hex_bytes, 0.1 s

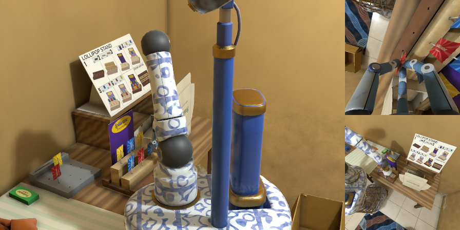R -44 906 1604, -4 100 2, -86 -5 51, 7, tips 0 -14 147, 8 6 145, -9 6 145. Base. Camera 1038, 0 43 90, 100 0 0

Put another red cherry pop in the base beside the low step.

80C803811800800800FFF800800800800800800800800800800800800
